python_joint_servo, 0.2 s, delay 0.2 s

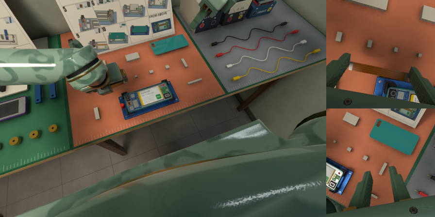R joints 120 67 -108 117 -108 74 -11, 510 -268 192, 33 27 -90, 64 -77 1, 29. L joints 101 22 -109 117 -151 89 78, 476 50 68, 43 -5 -90, 0 -100 5, 99. Torso joints 270. Base. Camera 150 -21 480, 38 -15 -91, -36 -93 0
right.servo_j([2.101, 1.171, -1.876, 2.034, -1.879, 1.283, -0.195])
right.gripper.move(0.029)
left.servo_j([1.768, 0.392, -1.900, 2.044, -2.635, 1.552, 1.354])
left.gripper.move(0.099)
torso.move(0.270)
base.move(0.000, 0.000, 0.000)

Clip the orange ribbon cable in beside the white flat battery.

right.servo_j([2.100, 1.172, -1.876, 2.034, -1.878, 1.281, -0.195])
left.servo_j([1.774, 0.081, -1.901, 1.931, -2.615, 1.692, 1.442])
left.gripper.move(0.095)
